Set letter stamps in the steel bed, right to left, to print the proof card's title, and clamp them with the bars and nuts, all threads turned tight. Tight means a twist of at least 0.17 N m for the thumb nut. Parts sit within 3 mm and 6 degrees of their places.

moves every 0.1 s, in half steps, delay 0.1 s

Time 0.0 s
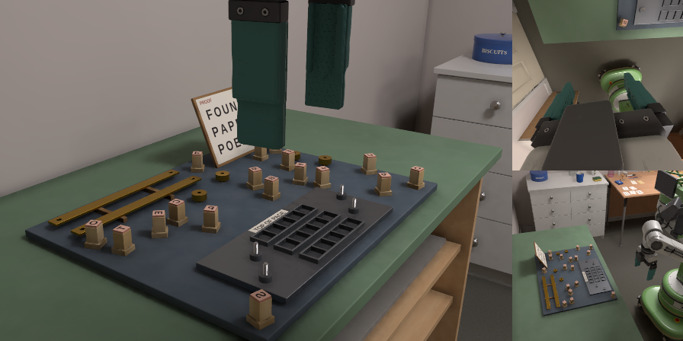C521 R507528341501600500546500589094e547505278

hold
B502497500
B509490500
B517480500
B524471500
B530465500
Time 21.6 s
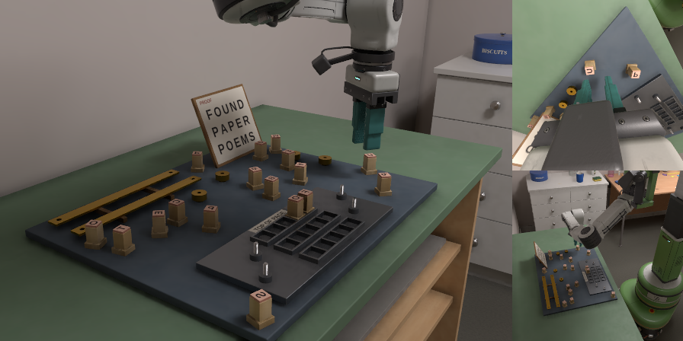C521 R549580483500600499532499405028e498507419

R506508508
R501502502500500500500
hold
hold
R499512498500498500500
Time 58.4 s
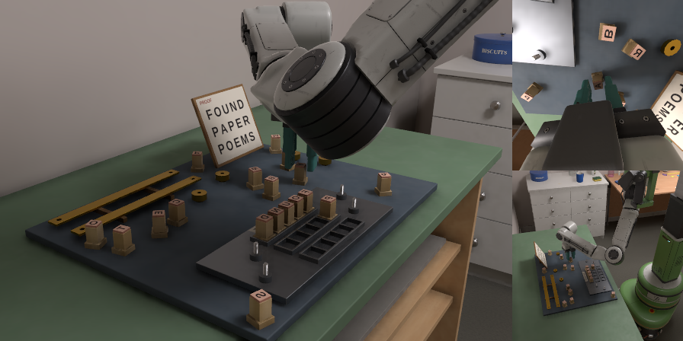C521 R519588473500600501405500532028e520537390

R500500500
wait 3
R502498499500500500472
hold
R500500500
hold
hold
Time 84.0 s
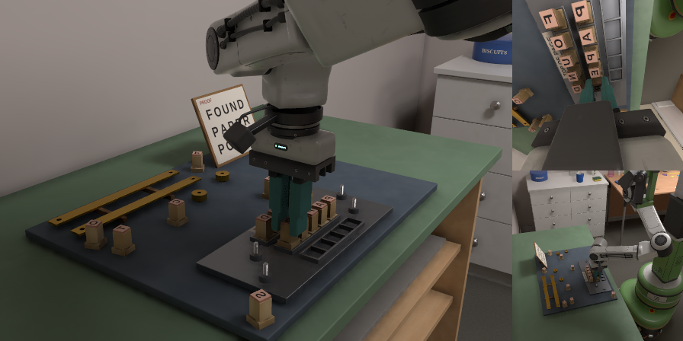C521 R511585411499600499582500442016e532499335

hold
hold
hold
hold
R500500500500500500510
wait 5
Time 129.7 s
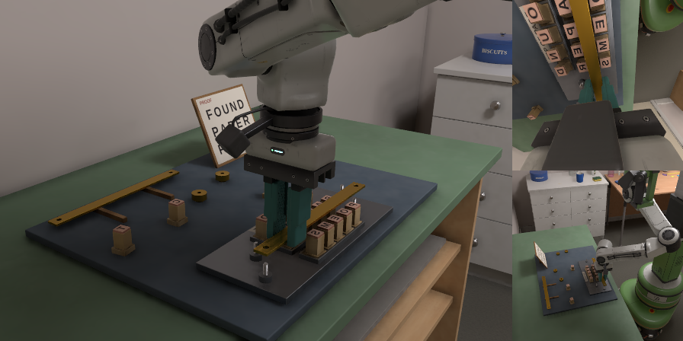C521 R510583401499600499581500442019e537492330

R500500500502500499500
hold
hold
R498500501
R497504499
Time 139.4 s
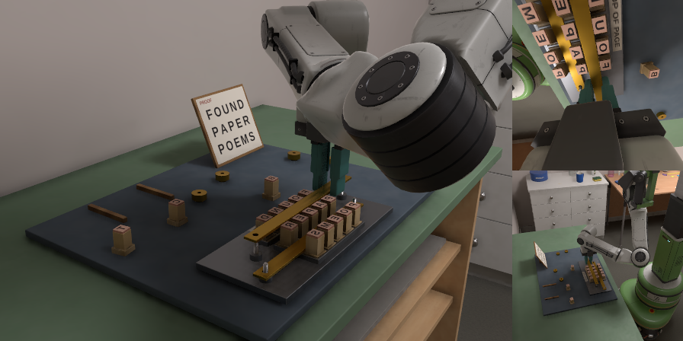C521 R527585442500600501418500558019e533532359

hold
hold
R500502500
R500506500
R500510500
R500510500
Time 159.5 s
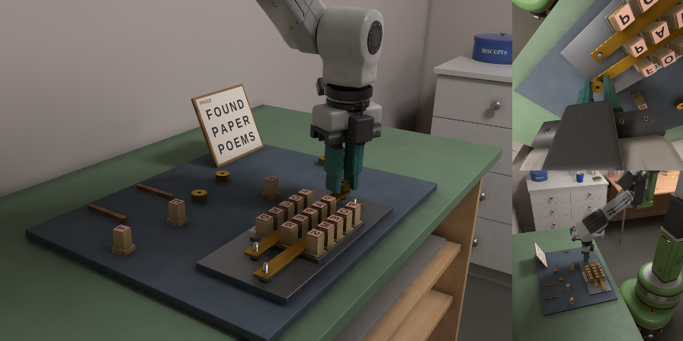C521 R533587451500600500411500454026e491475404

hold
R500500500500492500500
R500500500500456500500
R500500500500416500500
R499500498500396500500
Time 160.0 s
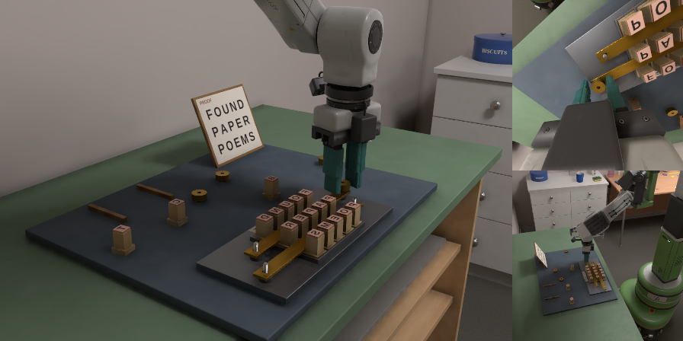C521 R534587451500600500423500436032e491477402

R500500500500394500500
R500500500500394500500
R500500500500394500500
R500500500500394500500
R500500500500394500500
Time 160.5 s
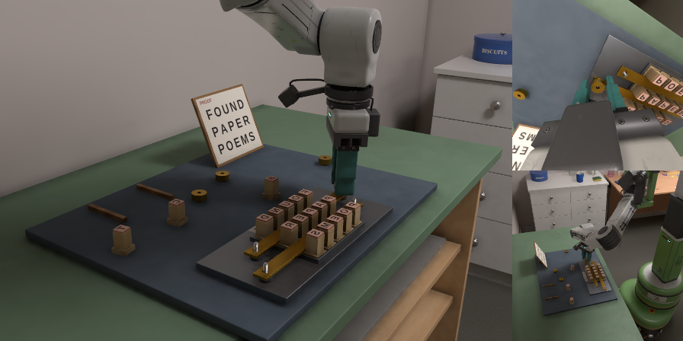C521 R533587451500600500510500401032e496492387

R500500500500394500500
R502500499500394500500
R500500500500394500500
R500500500500392500500
R500500500499392498500
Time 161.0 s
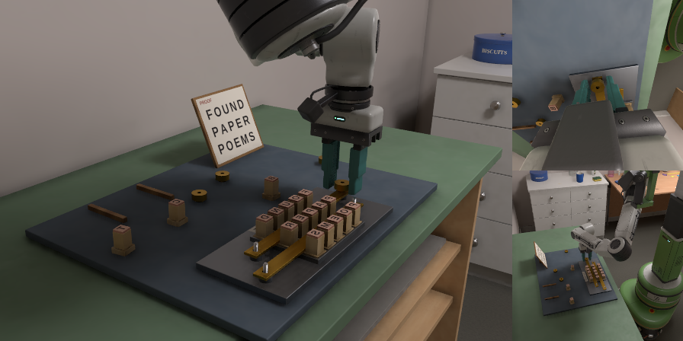C521 R533587451500600500588500453032e505509375

R503498501499394498500
R501498502500394500500
R500500500500394500500
R500500500500394500500
R500500500500394500500
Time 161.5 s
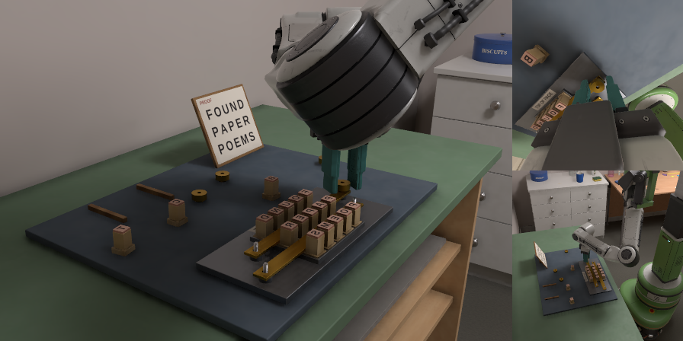C521 R534587451501600500588500548032e520527369

R500500500500394500500
R500500500500394500500e545538503
R500500500499394498500e523518503
R500500500499394498500e509506501
R500500500500394500500e503502501
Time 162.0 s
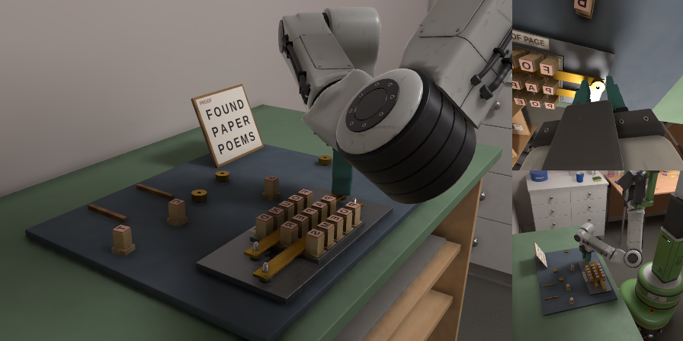C521 R534587451501600500509500600032e533539368

R500500500500394500500e500500500
R500500500500392500500e499500498
R500498500500392500500e518512501
R500498500500394500500
R501500502502400499500
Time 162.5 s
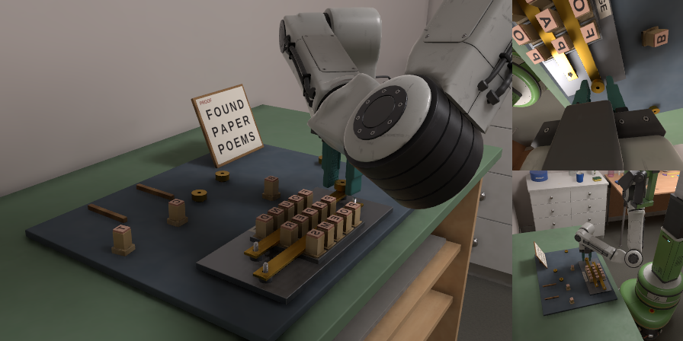C521 R533587451500600500422500563032e535541368

R501500502502436499500e543530508
hold
hold
hold
R500500500500500500468
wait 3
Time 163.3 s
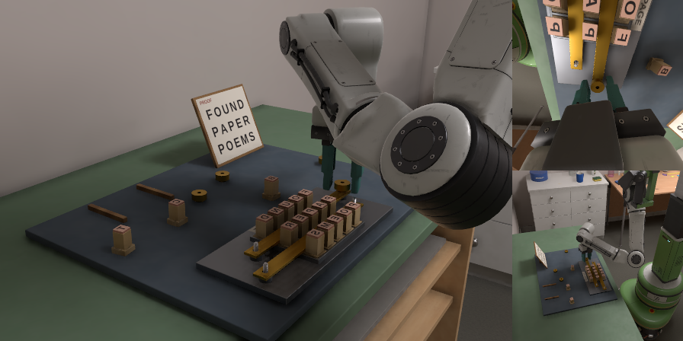C521 R534587451500600501404500530032e544547370

hold
hold
hold
hold
R500498500500524500500
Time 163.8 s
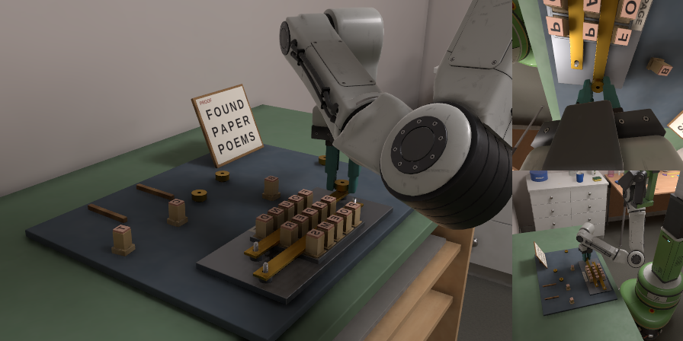C521 R534587451501600501405500530022e544547370

R500500500498566501500
R500500500499596503500
R500500500501604502500
R500498500501606502500
R500498500501606502500e424432505
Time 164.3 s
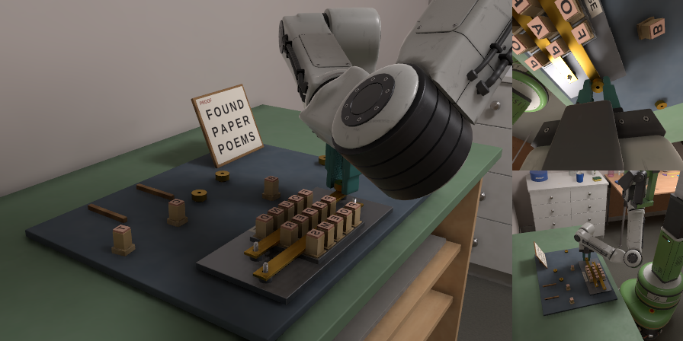C521 R534587451501600501446500584022e532538368

R500498500501606502500
R500498500501606502500
R500498500501608502500
R500498500501608502500
R500498500501606502500
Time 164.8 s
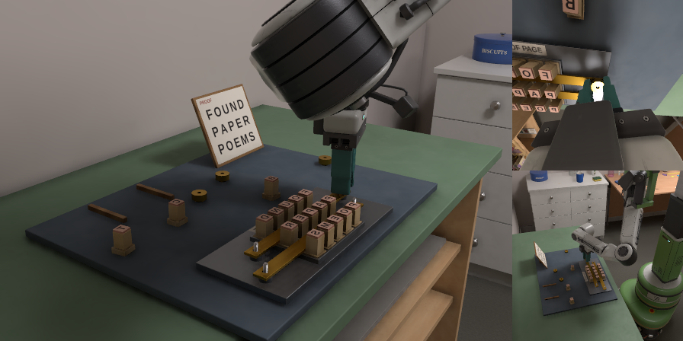C521 R534587451501600500540500592022e514521370

R500498500501606502500e449432533
R500498500501606502500
R500498500501606502500
R502498499501606502500
R502498499501606502500e466436547
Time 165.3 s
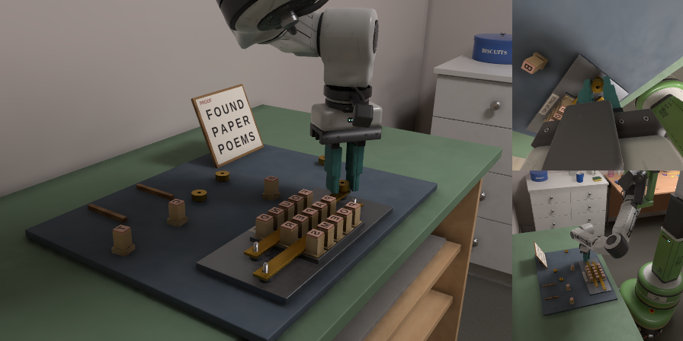C521 R533587451501600500598499518022e501504379

R502498499501606502500
R502498499499606503500
R502498499499606503500
R503498501500608500500
R503498501500608500500
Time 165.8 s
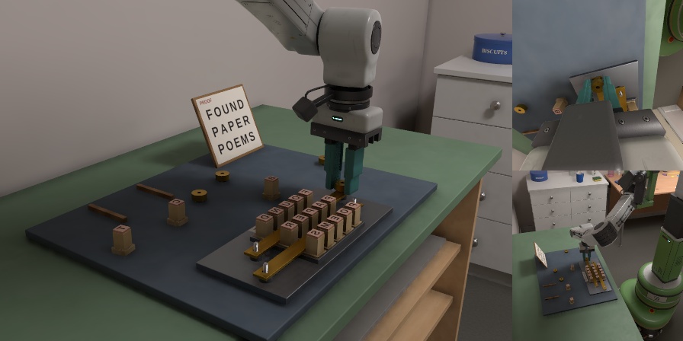C521 R533587451500600500570500429022e494488391

R502498499500606500500e487440560
R502498499500606500500e494456551
R502498499501606502500e498482520
R502498499501606502500e500496504
R502498499500606500500e500498500
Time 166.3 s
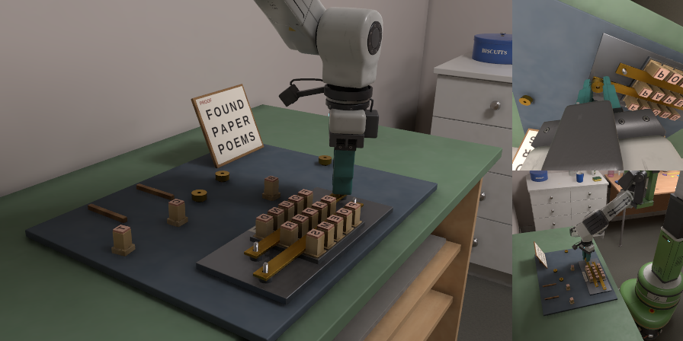C521 R533588451499600500480500402022e491476403

R502498499500606500500e500498500
R502498499500606500500e499494503
R502498499500584500500e501502497
R502498499500542500500
hold
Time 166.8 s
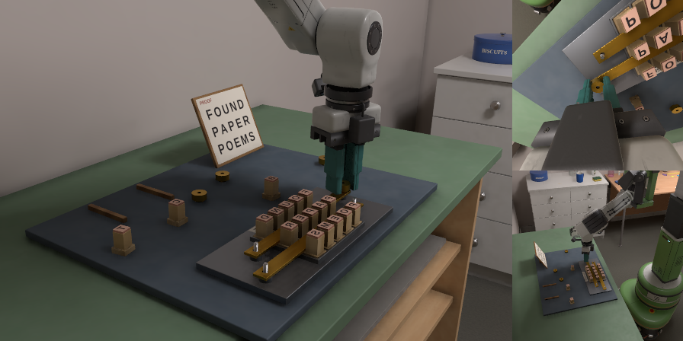C521 R533588451500600500413500451022e491475404

hold
R502498499500500500510
hold
hold
hold
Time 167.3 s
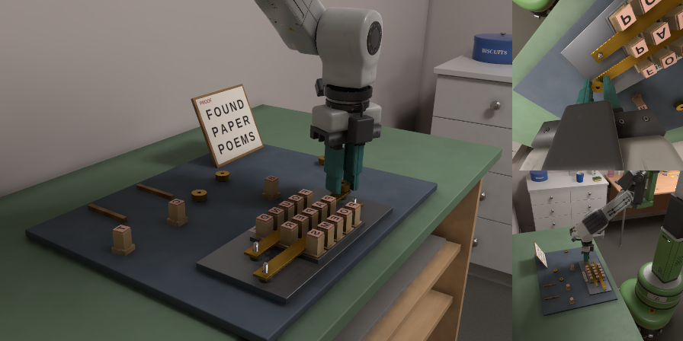C521 R533588451500600500412500453022e491475404

R502498499
hold
R500500500500492500500
R500500500500456500500
R500500500500416500500
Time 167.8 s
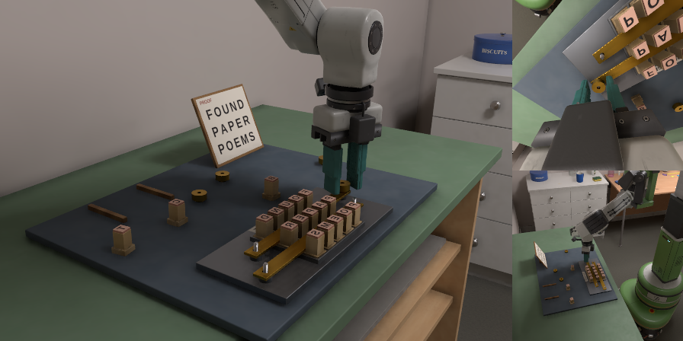C521 R534587451500600500415500448032e491476403

R500500500500396500500
R500500500500394500500
R499500498500394500500
R500500500500392500500
R500500500500392500500
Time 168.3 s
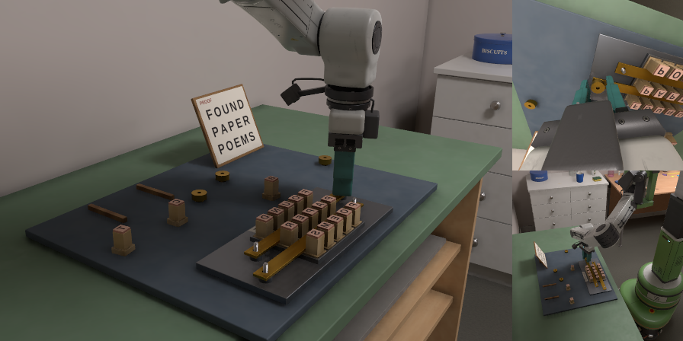C521 R534587451500600500492500400032e494490389

R500500500500394500500
R500498500500394500500
R500500500500394500500
R500500500498394501500
R500500500500394500500
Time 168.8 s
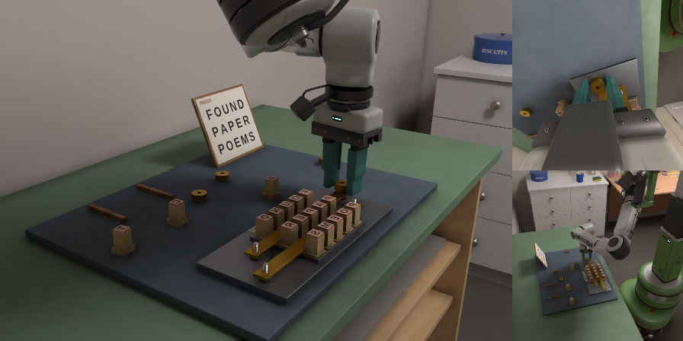C521 R533587451500600500579500438032e503507377

R500500500500394500500
R500500500500394500500
R501500502500394500500
R501500502500394500500
R502500499500394500500
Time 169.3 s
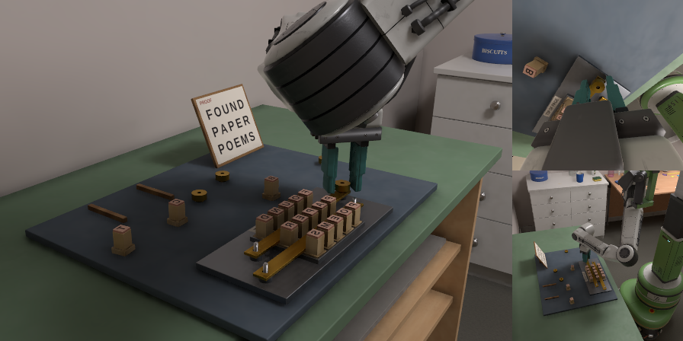C521 R534587451500600499595500531032e517524370

R500498500500394500500
R500498500500394500500
R500500500500392500500e548538501
R500500500500392500500e517514499
R500500500500394500500e502500499
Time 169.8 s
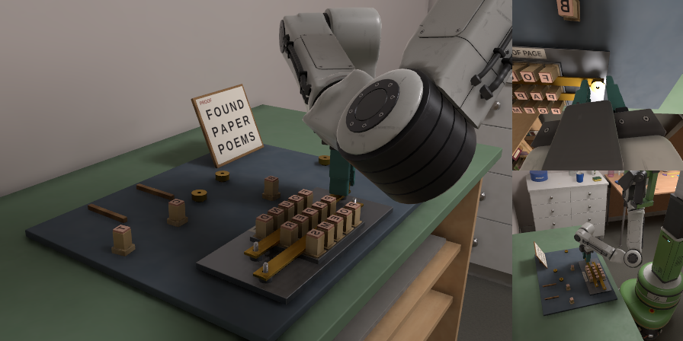C521 R534587451500600500527500596032e533539369

R501500502502394499500e501500497
R501500502502402499500e508506499
R500500500499438498500
R502498499499476498500e504502500
hold
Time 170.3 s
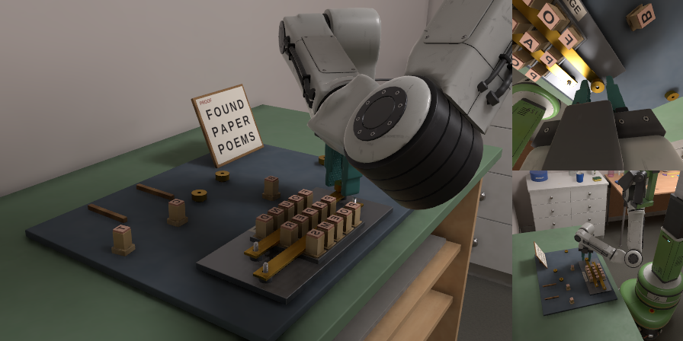C521 R534587451501600500453500588032e535541369

R500500500
hold
hold
R500500500501500502468
hold
R500498500500500500500
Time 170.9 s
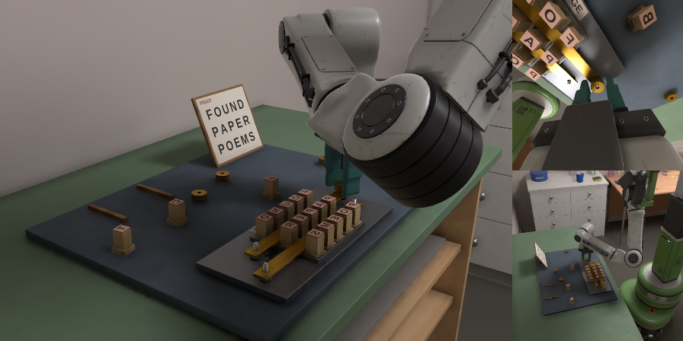C521 R534587451501600500452500588032e535540368

hold
hold
hold
R500498500500522500500
R500498500500564500500
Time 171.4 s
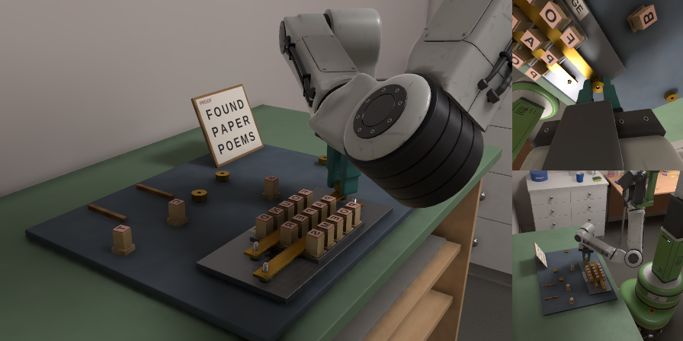C521 R534587451501600500452500588022e535540368

R500498500500594500500
R500498500500604500500
R500498500500604500500
R500498500501604502500e433434516
R500498500501604502500
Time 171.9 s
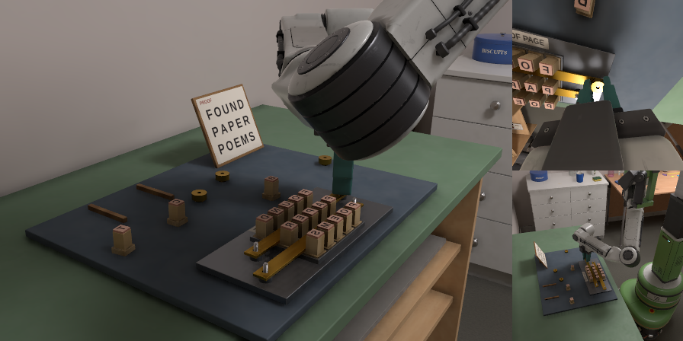C521 R534588451501600500528500596022e520527369

R500498500501604502500
R500498500501604502500
R500498500501604502500
R500498500498604501500
R502498499499604503500e456434541
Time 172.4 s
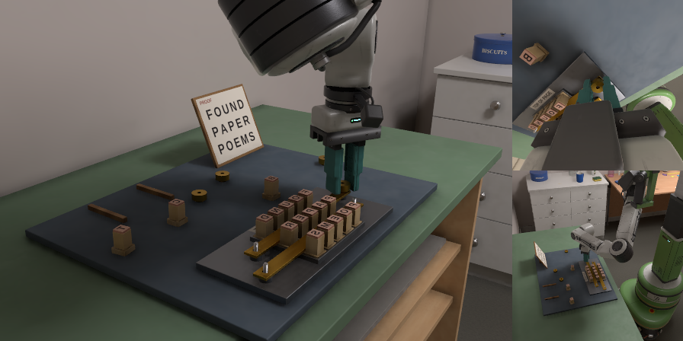C521 R534588451501600500595499533022e506511375

R502498499501604502500
R502498499500604500500
R502498499500604500500
R502498499500604500500
R502498499501604502500e477440553
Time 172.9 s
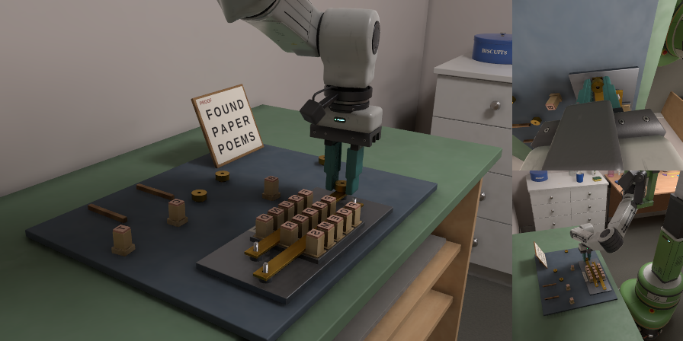C521 R533588451500600500581500441022e496494386

R502498499501604502500
R502498499501606502500
R502498499500606500500
R502498499500606500500e494456551
R502498499501606502500e496472532
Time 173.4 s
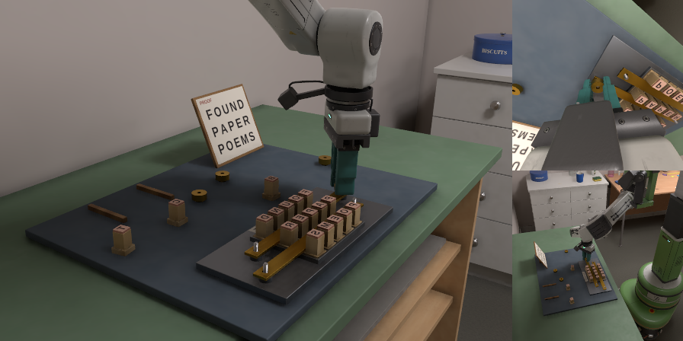C521 R533588451500600500499500400022e491479400

R500498500501608502500e498488512
R500498500500606500500e499496498
R500498500500582500500e499496498
R501498502500542500500
hold
